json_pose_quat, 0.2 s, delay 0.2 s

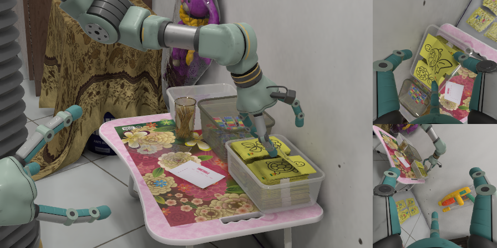R 484 -71 573, 17 98 -7, 91 -13 39, 142, tips 0 -82 147, 71 41 147, -71 41 147. L 612 474 418, 33 31 -89, 26 -94 -23, 91, tips 0 51 146, 51 -29 146, -45 -26 146. Camera 959 -681 1001, -39 81 -43, 89 45 3
{"right": {"position": [0.484, -0.071, 0.573], "rotation": [0.326, -0.455, -0.573, -0.599], "gripper": 0.142, "thumb": [0.000, -0.082, 0.147], "index": [0.071, 0.041, 0.147], "middle": [-0.071, 0.041, 0.147]}, "left": {"position": [0.612, 0.474, 0.418], "rotation": [0.139, -0.966, -0.108, -0.188], "gripper": 0.091, "thumb": [0.000, 0.051, 0.146], "index": [0.051, -0.029, 0.146], "middle": [-0.045, -0.026, 0.146]}}

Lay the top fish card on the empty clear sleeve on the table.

{"right": {"rotation": [0.325, -0.454, -0.573, -0.599]}, "left": {"position": [0.616, 0.479, 0.472], "middle": [-0.044, -0.025, 0.146]}}
